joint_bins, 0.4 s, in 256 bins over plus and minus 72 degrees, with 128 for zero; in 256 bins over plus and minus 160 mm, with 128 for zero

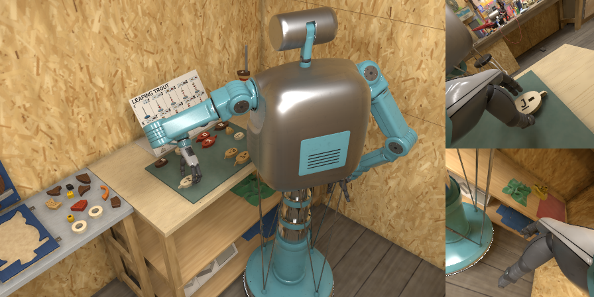R joints -31 28 -17 80 43 -19 -23, 100 -281 638, -28 3 -96, 91 34 -25, 96, tips 15 -12 123, 21 106 124, 4 106 125. L joints 12 72 -43 103 86 -94 -123, 181 430 887, -11 20 -97, 87 49 0, 60, tips 15 -9 124, 21 -84 126, 4 -84 125. Torso joints 420. Base. Camera -1024 550 1950, 77 -18 -61, -26 -96 -5

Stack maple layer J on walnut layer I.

128 128 128 128 127 128 128 255 128 128 128 128 128 128 128 128 128 127 126 127 124 126 130 125 160 128 128 128 128 128 128 128 128 128 128 128 128 128
